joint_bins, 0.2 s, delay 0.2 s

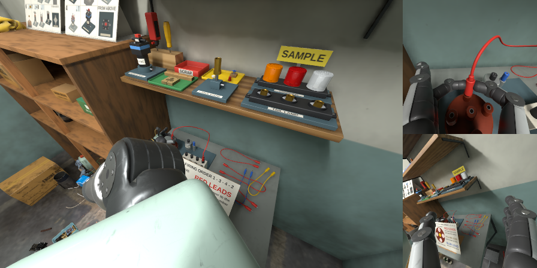R joints -15 51 51 142 -53 29 -165, 406 -222 576, 51 86 -7, 80 -50 -34, 126, tips 0 -75 145, 23 74 147, 0 74 147, -23 74 147. L joints -37 31 55 65 -35 29 121, 265 781 132, 91 29 -29, 33 -94 7, 8, tips 0 13 127, 23 -84 143, 0 -12 130, -23 -89 140. Torso joints 938. Base. Head 61 43. Camera 90 73 810, 35 64 -68, 88 -48 0

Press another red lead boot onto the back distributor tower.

128 128 128 128 128 128 128 255 128 128 128 128 128 128 128 128 128 128 128 128 128 128 128 128 128 128 128 0 128 128 128 128 128 128 128 128 128 128 128 128 128 128 128 128 128 128
